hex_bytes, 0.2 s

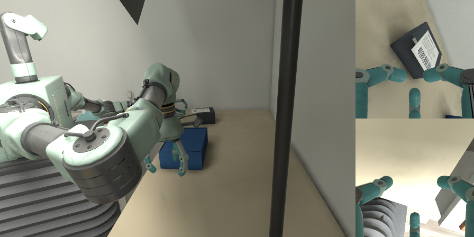R -50 323 552, 0 100 0, -32 0 -95, 78, tips 0 -47 147, 41 24 146, -41 24 146. L 17 415 1362, 90 43 -2, 43 -90 -1, 28, tips 0 22 133, 19 -11 133, -19 -11 133. Base. Camera 1273, -3 32 95, 100 9 0

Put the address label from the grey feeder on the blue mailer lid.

8008008008008008007338008008008008008008008008007FE807819800800800CE1800800800800800800800800800800800800
